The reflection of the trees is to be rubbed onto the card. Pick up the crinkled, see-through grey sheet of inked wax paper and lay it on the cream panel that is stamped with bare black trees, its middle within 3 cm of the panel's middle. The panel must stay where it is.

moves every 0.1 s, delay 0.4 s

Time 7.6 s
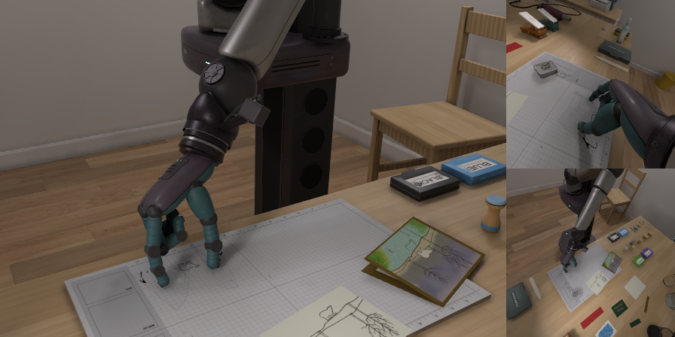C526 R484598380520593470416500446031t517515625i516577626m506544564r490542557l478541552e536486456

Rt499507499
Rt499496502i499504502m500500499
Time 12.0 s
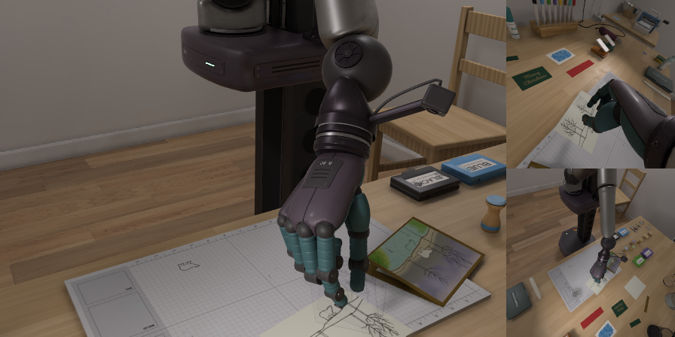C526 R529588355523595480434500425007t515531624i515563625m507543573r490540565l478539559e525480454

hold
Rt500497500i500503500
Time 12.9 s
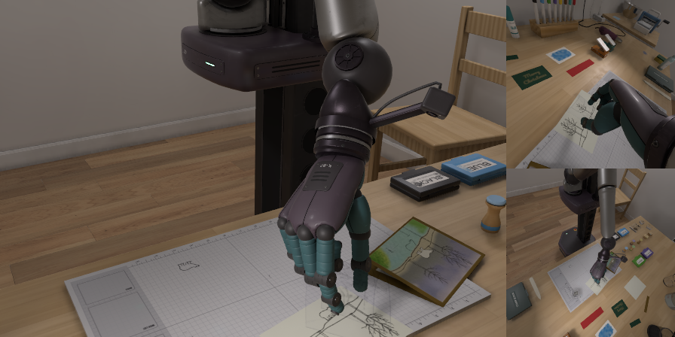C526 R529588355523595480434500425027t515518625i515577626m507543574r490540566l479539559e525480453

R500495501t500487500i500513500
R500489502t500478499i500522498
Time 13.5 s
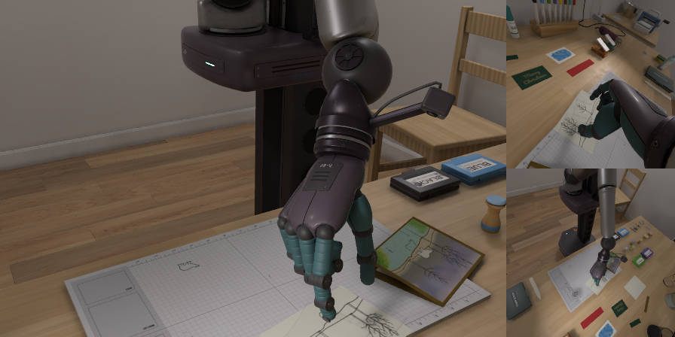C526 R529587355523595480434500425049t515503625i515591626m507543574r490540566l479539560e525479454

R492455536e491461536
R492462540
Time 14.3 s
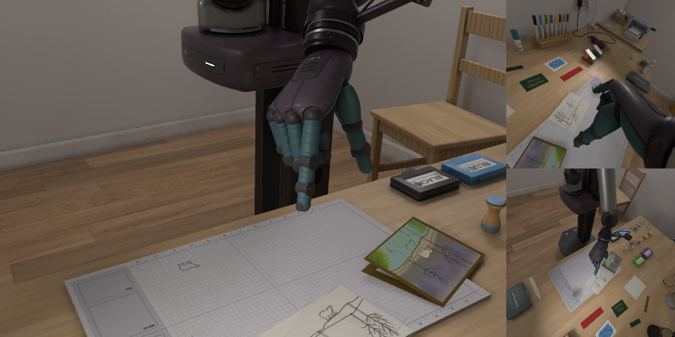C526 R525562372523595479434500425072t515488623i515606624m507543574r490540566l479539560e518457473

hold
hold
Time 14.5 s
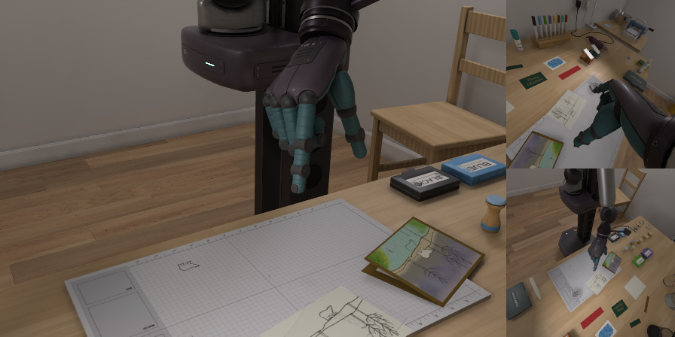C526 R525561375523595479434500425072t515488623i515606624m507543574r490540566l479539560e518456475

hold
hold
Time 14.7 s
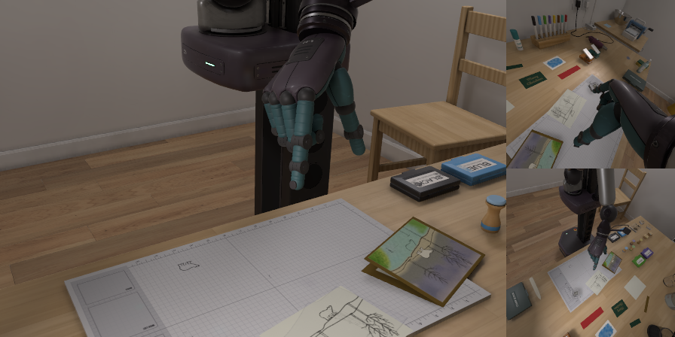C526 R525561375523595480434500425072t515488623i515606624m507543574r490540566l479539560e517456475

hold
hold
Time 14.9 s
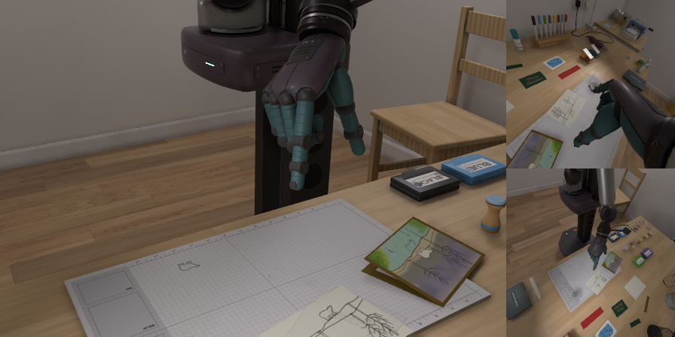C526 R524561375523595480434500425072t515488623i515606624m507543574r490540566l479539560e517456475

hold
hold
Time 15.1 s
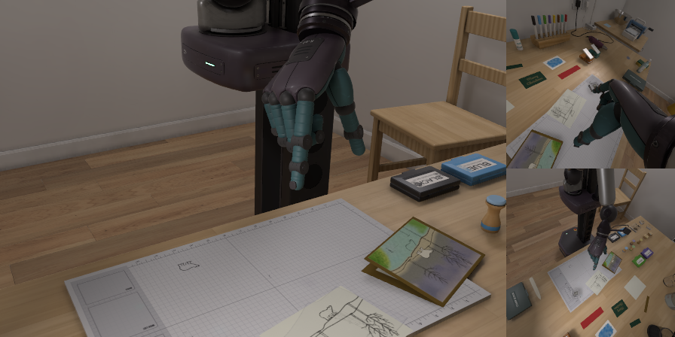C526 R524561375523595480434500425072t515488623i515606624m507543574r490540566l479539560e517456475

hold
hold
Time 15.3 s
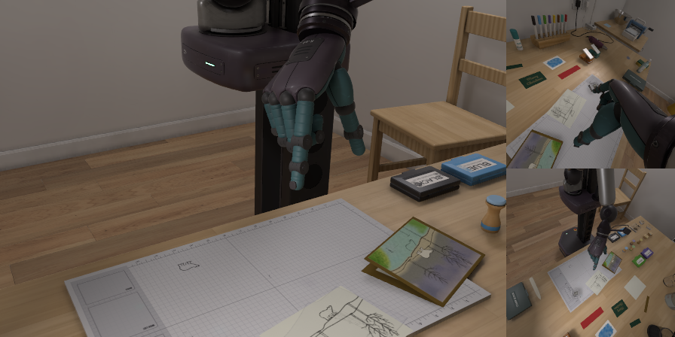C526 R525561375523595480434500425072t515488623i515606624m507543574r490540566l479539560e517456475

done
